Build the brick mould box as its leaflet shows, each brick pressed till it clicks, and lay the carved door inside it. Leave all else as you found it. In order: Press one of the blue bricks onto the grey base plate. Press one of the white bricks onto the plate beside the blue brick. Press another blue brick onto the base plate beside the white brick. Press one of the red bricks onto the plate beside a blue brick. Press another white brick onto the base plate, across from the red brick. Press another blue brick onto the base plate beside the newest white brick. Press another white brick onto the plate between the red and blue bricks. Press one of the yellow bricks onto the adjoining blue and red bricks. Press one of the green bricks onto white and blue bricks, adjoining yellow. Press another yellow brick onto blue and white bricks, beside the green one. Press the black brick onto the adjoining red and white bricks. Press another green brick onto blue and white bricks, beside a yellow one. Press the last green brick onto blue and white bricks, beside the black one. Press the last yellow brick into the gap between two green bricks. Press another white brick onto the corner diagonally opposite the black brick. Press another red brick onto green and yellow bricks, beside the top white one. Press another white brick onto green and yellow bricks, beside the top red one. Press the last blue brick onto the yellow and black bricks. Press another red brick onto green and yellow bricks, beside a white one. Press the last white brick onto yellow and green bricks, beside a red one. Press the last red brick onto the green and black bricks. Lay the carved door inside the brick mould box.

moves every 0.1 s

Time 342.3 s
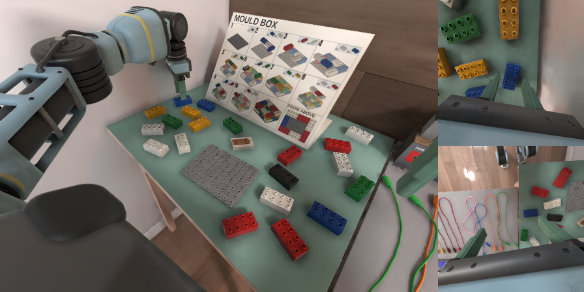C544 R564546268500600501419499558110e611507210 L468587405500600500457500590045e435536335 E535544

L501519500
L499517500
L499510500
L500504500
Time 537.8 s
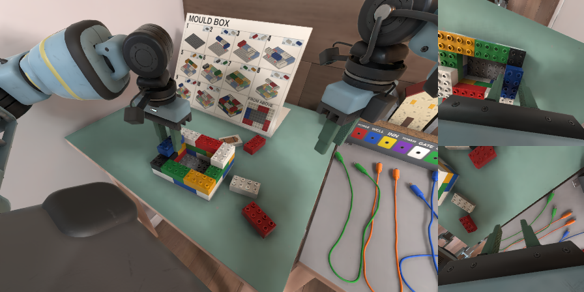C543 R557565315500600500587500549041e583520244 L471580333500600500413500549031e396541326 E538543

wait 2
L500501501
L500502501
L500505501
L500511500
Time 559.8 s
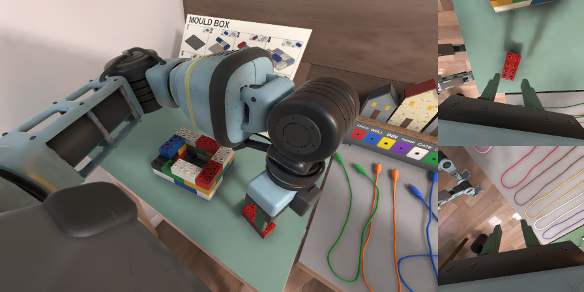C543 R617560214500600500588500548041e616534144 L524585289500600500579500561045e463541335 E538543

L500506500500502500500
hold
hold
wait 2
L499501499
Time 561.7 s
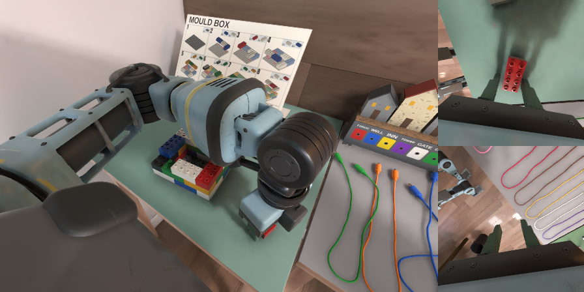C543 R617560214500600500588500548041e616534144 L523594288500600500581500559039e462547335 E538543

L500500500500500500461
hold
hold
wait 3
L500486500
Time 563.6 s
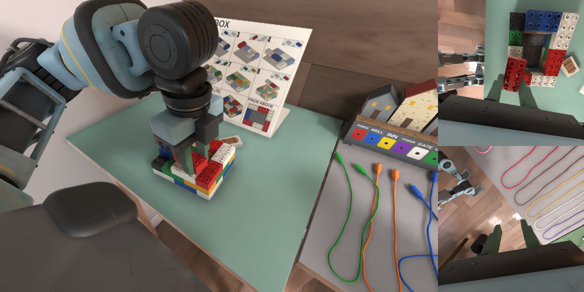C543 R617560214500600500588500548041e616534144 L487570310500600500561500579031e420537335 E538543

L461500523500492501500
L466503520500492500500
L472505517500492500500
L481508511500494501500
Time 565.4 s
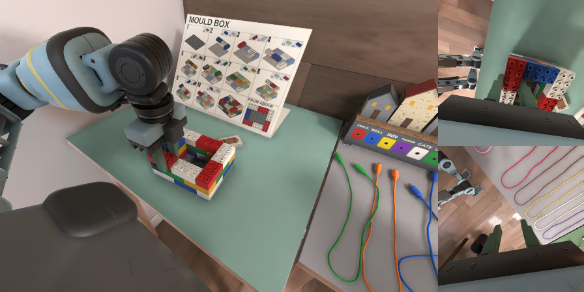C543 R617560214500600500588500548041e616534144 L472581319500600500548500588031e397543326 E538543

hold
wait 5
L501501500
L502501501
L501503501
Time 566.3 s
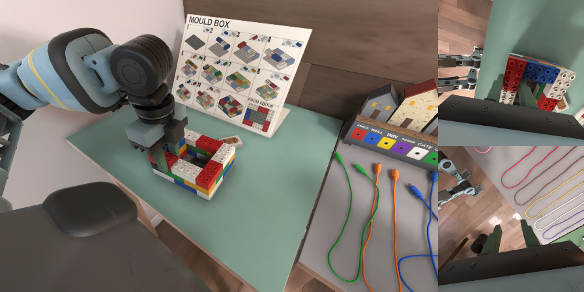C543 R617560214500600500588500548041e616534144 L473581320500600500548500588031e398543326 E538543

L500505500
L500511499499500499500
L501516499499500498500
L501515499
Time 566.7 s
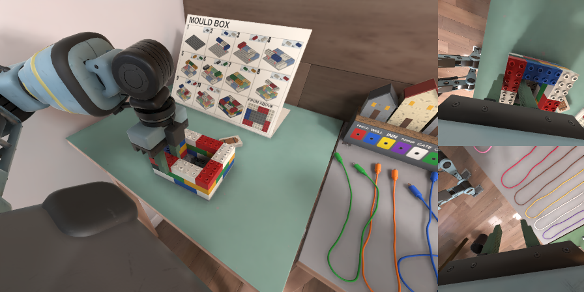C543 R617560214500600500588500548041e616534144 L473583320501600500549499587031e397544326 E538543

L500514499498500499500
hold
L500514499
L500513499
L500508499499500501500
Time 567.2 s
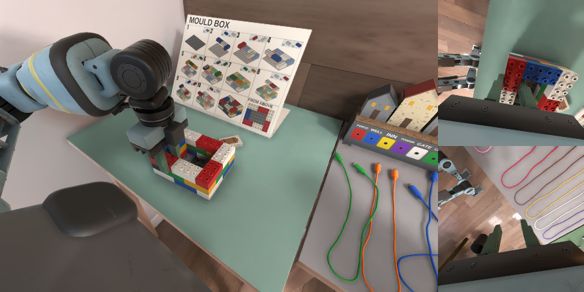C543 R617560214500600500588500548041e616534144 L473583320502600500549499587031e396544326 E538543

L500502500500500502500
L500501500
hold
hold
L500501500500500502510
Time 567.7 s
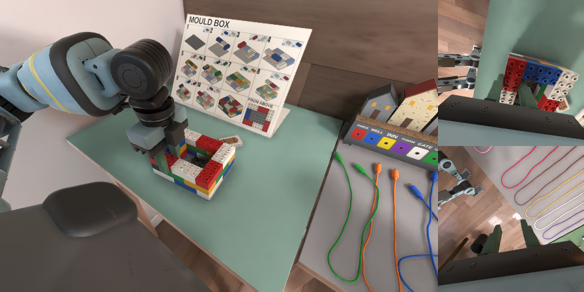C543 R617560214500600500588500548041e616534144 L473583320501600500549499587031e397544326 E538543

hold
hold
hold
L500493500
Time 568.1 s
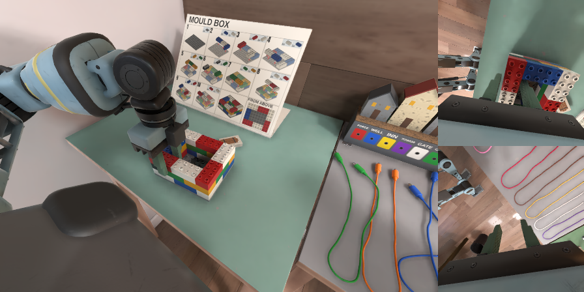C543 R617560214500600500588500548041e616534144 L473583320500600500549500587041e398544326 E538543

Re500500501 L500482500e502491501
L500480500
L500489500
hold
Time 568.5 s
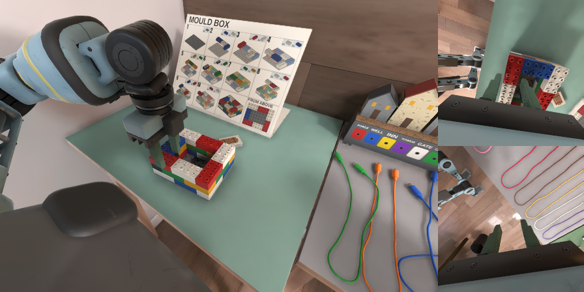C543 R617560214500600500588500548041e616534144 L473577320500600500549500587041e398541327 E538543

hold
L503492503498494499537
L507484507496487499500
L511485511494480499500
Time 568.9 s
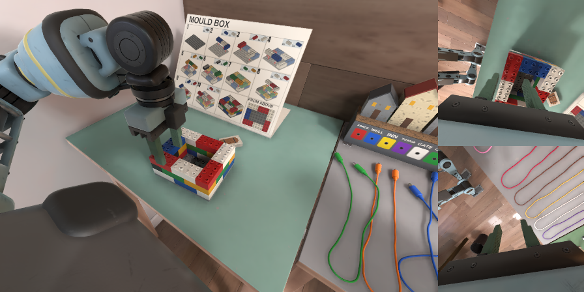C543 R617560214500600500588500548041e616534144 L474573321501600497540502591057e400540328 E538543

L515491514493474500500
L516495516492472500500
L516497516491472501500
L517499516491472502500
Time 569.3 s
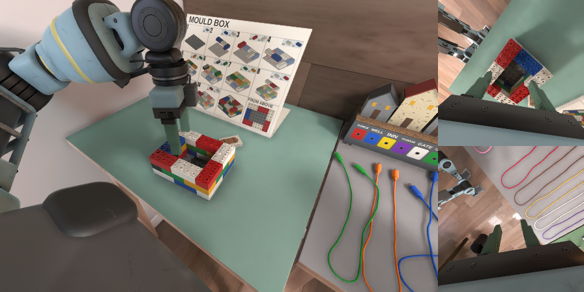C543 R617560214500600500588500548041e616534144 L480570327504599487507513599078e405540330 E538543

L517500516491472503500e513497506
L517501516491472503500
L516501516491473504500
L516502516490473505500
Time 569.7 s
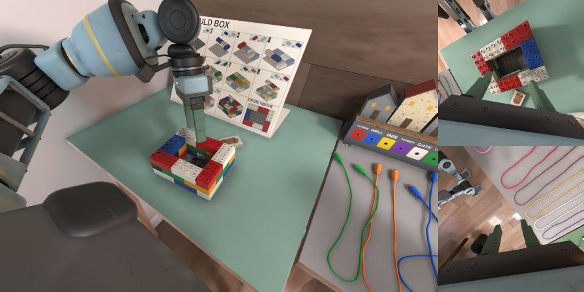C543 R617560214500600500588500548041e616534144 L488571334507596473460527588078e412540333 E538543

L517502517490473506500
L516503517489474507500
L516503516489474508500
L516504516490474508500
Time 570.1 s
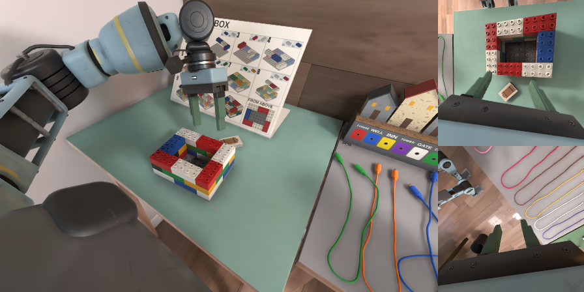C543 R617560214500600500588500548041e616534144 L496571342511591461427534559078e420541336 E538543

L516505516490475509500e518499504
L516507515489475510500e520498504
L515508515489475511500
L514511514488476511500
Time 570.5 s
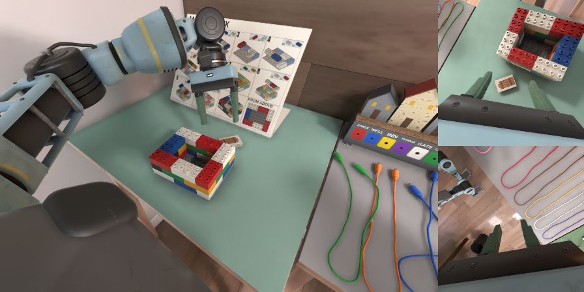C543 R617560214500600500588500548041e616534144 L503574348514586451406528522078e429541337 E538543

L513514512488476512500
L511517510488477513500
L509519508488478513500
L505518505490482511500
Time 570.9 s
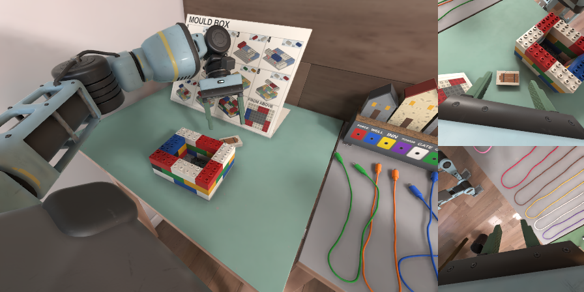C543 R617560214500600500588500548041e616534144 L508581353517578440402509484078e437544338 E538543

L502516502493488508500
L501509500497494504500
L501503500
L500500500
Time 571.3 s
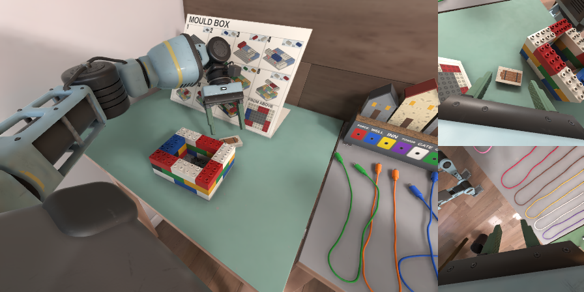C543 R617560214500600500588500548041e616534144 L508585353518576437404501473078e439547338 E538543

L500500500500500500500
hold
hold
L500501498
L500503497
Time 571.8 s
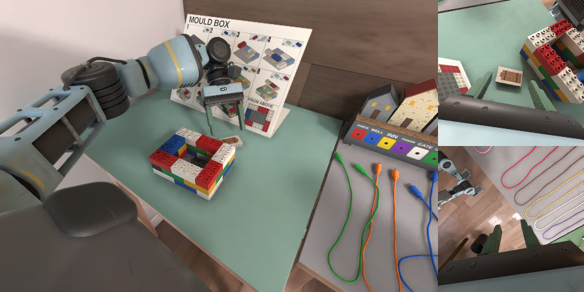C543 R617560214500600500588500548041e616534144 L508585353518576437404501473078e439547338 E538543

L501504497501500501500
L501506497
L501510498
L500514499
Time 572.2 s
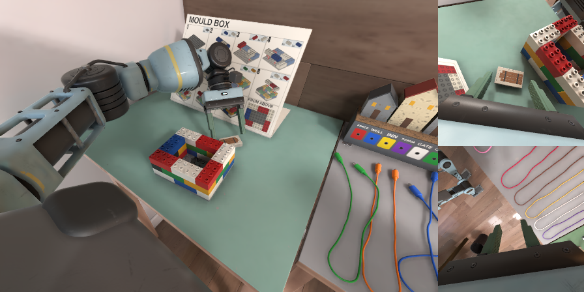C543 R617560214500600500588500548041e616534144 L509589352518577438404500473078e438548338 E538543

L499514500
L499511500e499501500
hold
L500502500
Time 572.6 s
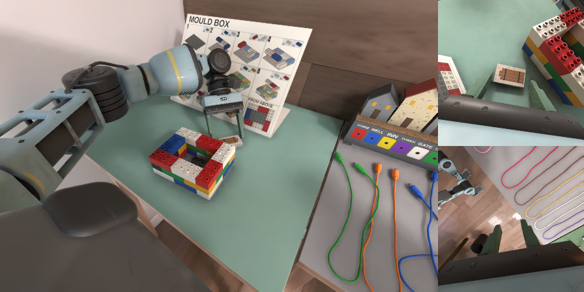C543 R617560214500600500588500548041e616534144 L509592352518576438404500473078e438549338 E538543

hold
hold
L500502500500500500460
L500502500500500500460
L499502500500500501460
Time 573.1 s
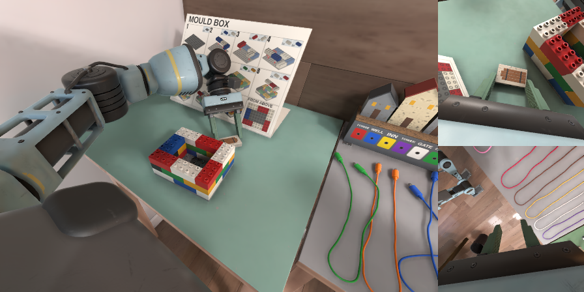C543 R617560214500600500588500548041e616534144 L509592352518576438404501473061e438549338 E538543

L499502500500500501490
L499502500500500501490
L500502500500500501490
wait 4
L500487500
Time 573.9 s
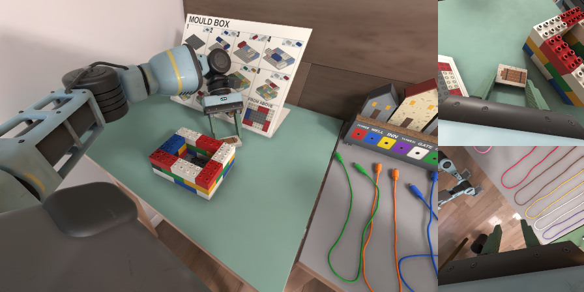C543 R617560214500600500588500548041e616534144 L509592352518576438404500473061e438549338 E538543

L500473500
L499466499504503499500
L497468498508507497500
L495469495512510496500
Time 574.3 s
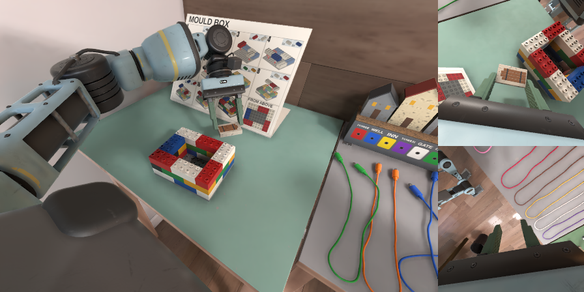C543 R617560214500600500588500548041e616534144 L508578351516581444402505479061e437543338 E538543

L491469492515513496500e485479498
L487471487517515496500
L484476482517516496500
L481484478516516497500
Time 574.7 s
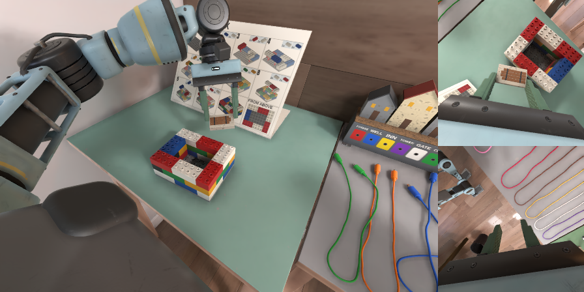C543 R617561214500600500588500548041e616534144 L502568345511592463401513504061e428537337 E538543

L479486476515517498500
L478491474515517500500
L478494473515517501500
L478498474515517501500e481494493
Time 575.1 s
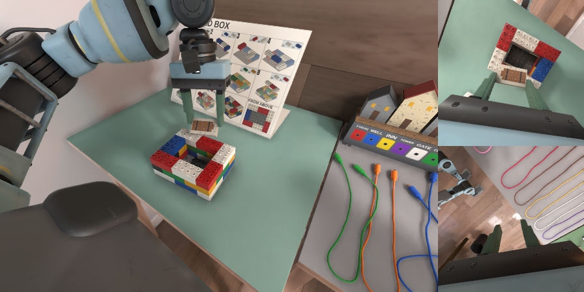C543 R617561214500600500588500548041e616534144 L492564334505599484406509532061e417534334 E538543

L480502476514517502500e482493493
L485507483511514503500e490498496
L492511491508510502500
L497509497504505501500
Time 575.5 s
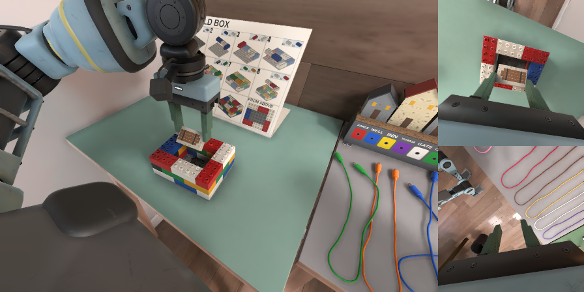C543 R617560214500600500588500548041e616534144 L486567327500600500413500549061e412532332 E538543

hold
hold
hold
hold
L500505499501500500500
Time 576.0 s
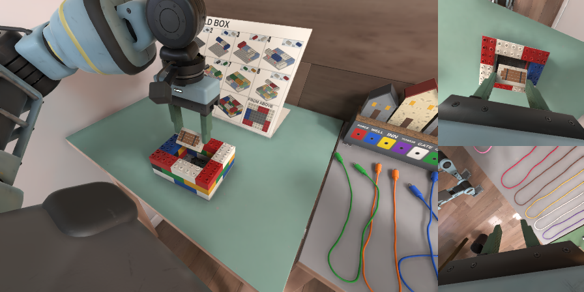C543 R617560214500600500588500548041e616534144 L486567327500600500413500549061e412533332 E538543

L501510497502500499500
L501517498
L500522500
L500524500
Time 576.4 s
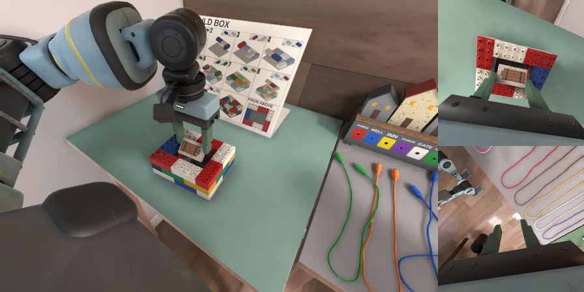C543 R617560214500600500588500548041e616534144 L486576327501600502413500549061e411535332 E538543

L500521500
L500512500
L500504500
hold
hold
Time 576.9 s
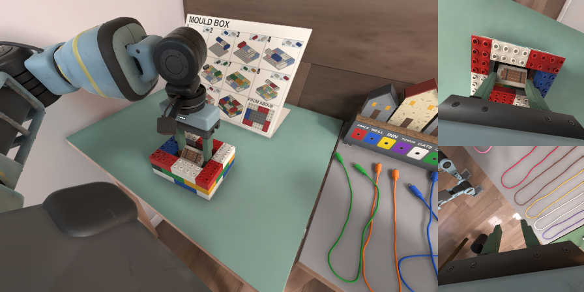C543 R617560214500600500588500548041e616534144 L487580327501600502413500549061e410538332 E538543

L500505500
L499510500
L499510500
L500508500
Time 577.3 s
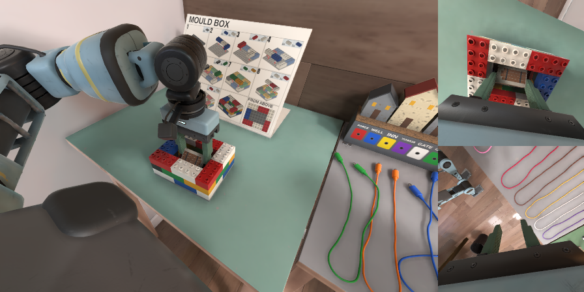C543 R617560214500600500588500548041e616534144 L486583327501600502413500549061e409539332 E538543

L500506500
L500503500
L500501500
hold
hold
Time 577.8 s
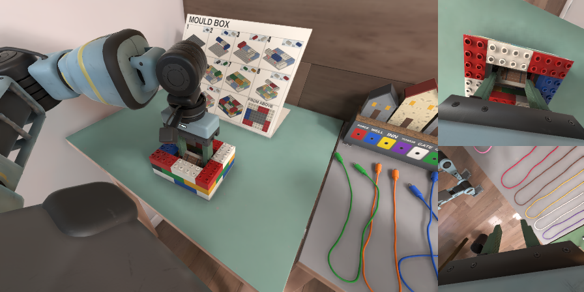C543 R617560214500600500588500548041e616534144 L486585327501600502413500549061e409540332 E538543

L500500500500500500510
L500500500500500500504
L500498500
L501491500
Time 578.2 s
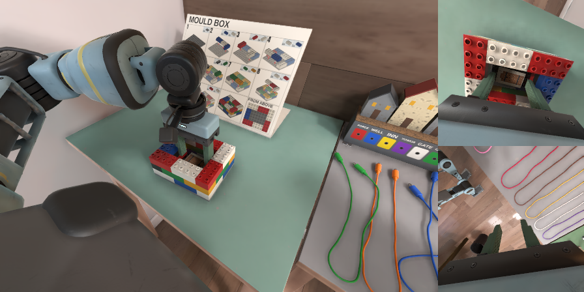C543 R617560214500600500588500548041e616534144 L486585327501600502413500549065e409540332 E538543

L501482500
L500472500e503486499
L500467500
L500467500
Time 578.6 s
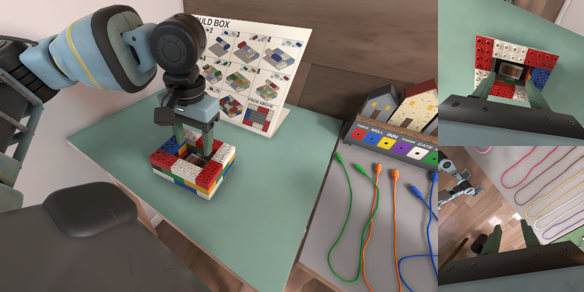C543 R617560214500600500588500548041e616534144 L486574327501600502413500549065e410535332 E538543

L500470500
L500476500
L500483500
L500491501
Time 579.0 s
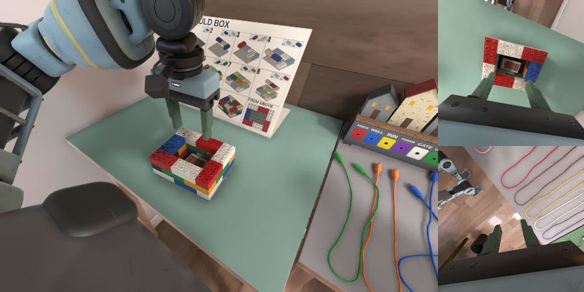C543 R617560214500600500588500548041e616534144 L486563327501600502413500549065e412531332 E538543

hold
L500500500
hold
hold
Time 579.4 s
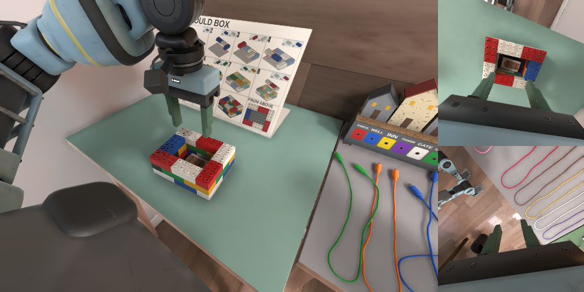C543 R617560214500600500588500548041e616534144 L486562327501600502413500549065e412531332 E538543

hold
hold
hold
hold
